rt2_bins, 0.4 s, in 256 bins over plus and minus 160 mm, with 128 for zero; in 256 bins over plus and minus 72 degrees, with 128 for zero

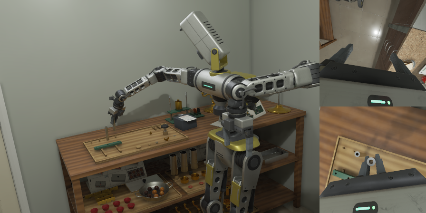R 436 -653 126, 23 -41 -88, -87 -50 0, 17. L 286 442 299, 0 0 -100, 0 100 0, 110. Base. Camera 936 1276 774, -38 -88 -28, -90 42 -9

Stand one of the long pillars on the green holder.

0 111 125 136 128 128 121 236 128 128 128 128 128 128 0 128 128 128
